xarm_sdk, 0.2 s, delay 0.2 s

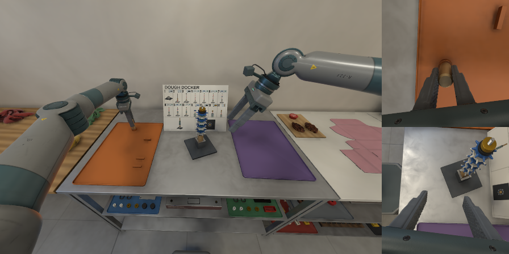R 571 -157 258, 6 42 -91, 99 -12 0, 74. L 805 406 59, 0 0 -100, -96 -26 0, 26. Base. Head 1 40. Camera 142 2 589, 77 2 -64, 2 -100 0
right.set_servo_cartesian([570.9, -156.9, 258.0, 179.8, -25.1, 83.0])
right.set_gripper_position(492)
left.set_servo_cartesian([805.0, 405.7, 58.8, -179.9, 0.0, -74.7])
left.set_gripper_position(171)
base.move(0.0, 0.0, 0.0)
head.move(1.4, 39.6)

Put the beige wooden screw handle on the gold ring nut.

right.set_servo_cartesian([570.9, -156.6, 258.0, 179.7, -25.0, 83.0])
left.set_servo_cartesian([804.1, 406.2, 65.5, -179.8, 0.0, -74.6])
left.set_gripper_position(118)
head.move(1.6, 39.7)
